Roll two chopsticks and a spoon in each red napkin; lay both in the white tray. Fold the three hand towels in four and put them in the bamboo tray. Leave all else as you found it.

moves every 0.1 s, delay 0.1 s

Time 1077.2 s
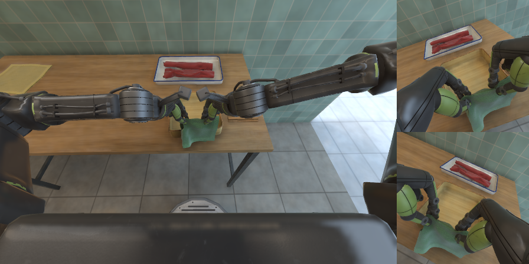C557 R510604331464593494493504600004t513530624i522548625m506550625r490543556l478542551e601531301 L490602331536593499507496400003t517465625i524449626m506446623r490457556l478458551e398560297 E500557

R499505511499500500500 L499505510499500500500e500502500
R499505510498500500500 L499505510499500500500e499501500
R499504510498500499500 L499505511499500500500
R500504510 L498504511499500500500
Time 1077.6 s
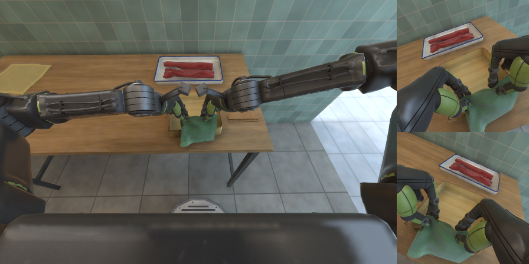C557 R510607336464593491493506600004t513530624i522548625m506550625r490543556l478542551e599532303 L490605336536593497507494400003t517466625i524449626m506446623r490457556l478458551e398561297 E500557

R500504510499500500500 L499503510499500500500
R500503509 L499503509499500500500
R500502508499500500500 L499502508499500500500
R500500504 L499501504
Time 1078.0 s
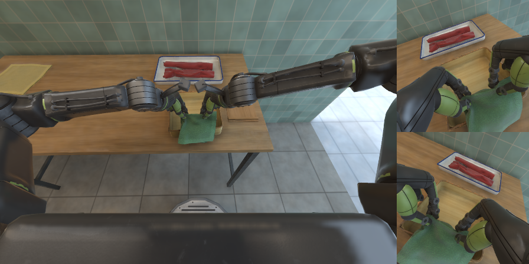C557 R510609340465593490493508599004t513530624i522548625m506550625r490543556l478542551e597533304 L490607341536593495507492401003t517466625i524449626m506446623r490457556l478458551e399561298 E500557

R500499501
hold
hold
hold
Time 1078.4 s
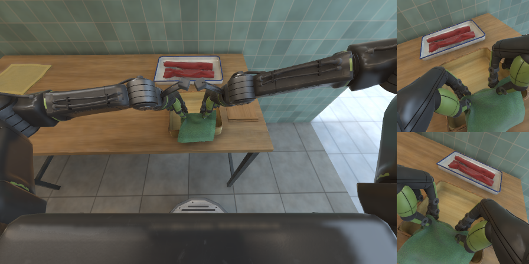C557 R509609341465593489493509599004t513530624i522548625m506550625r490543556l478542551e597533304 L489608341536593495507492401003t517466625i524449626m506446623r490457556l478458551e399562298 E500557

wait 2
L500499500
R500500502 L500499503
R500501504499500500500 L500500504499500500500
R500501504 L499501505
R500501504 L499501505
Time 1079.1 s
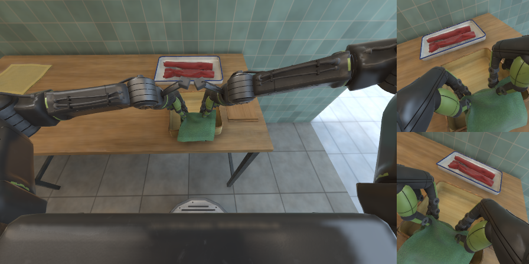C557 R509610343465593489493509599004t513530624i522548625m506550625r490543556l478542551e596534305 L489608343536593494507491401003t517466625i524449626m506446623r490457556l478458551e399562298 E500557

R500500505 L500501504
R500500504 L500500504499500500500
R500501504499500500500e497496501 L499500504
R500501504 L499501504
